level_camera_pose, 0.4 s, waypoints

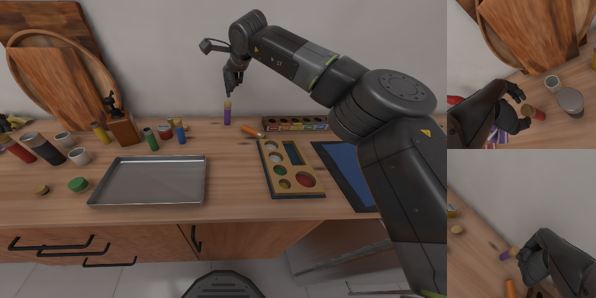R 22 250 544, 0 100 -1, -21 1 98, 0, tips 21 44 80, 17 48 125, 6 44 74, -10 40 66, -22 39 60. L -687 287 352, 0 100 0, 26 0 -97, 38, tips 15 -20 124, 24 -73 125, 6 -73 125, -10 -40 62, -22 -40 56. Base. Head 0 37. Camera 411, 0 71 71, 100 0 0
R506563386500600499479501598000t500500500i500500500m500500500r500500500l500500500 L328572338500600500526500403038t500500500i500500500m500500500r500500500l500500500 B500500500 E500500

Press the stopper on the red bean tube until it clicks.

R506563386500600500479501598000m500499500r499500500 L328567338501600499525499403038t500501500r500500503l500500502 B501500501 E501500
